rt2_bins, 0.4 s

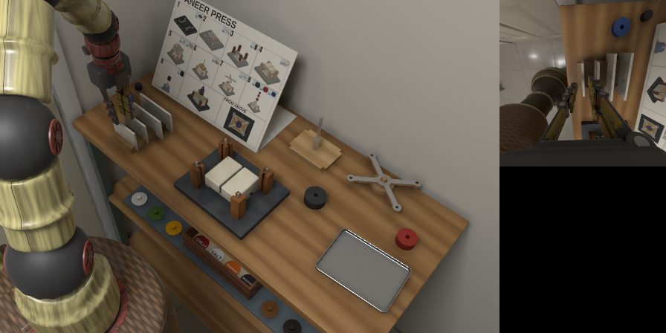R 426 392 120, 0 -1 -100, 100 3 0, 24. Base. Camera -51 -472 1081, 47 41 -78, 68 -73 3

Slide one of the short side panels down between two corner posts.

0 129 130 101 129 128 128 208 128 128 128
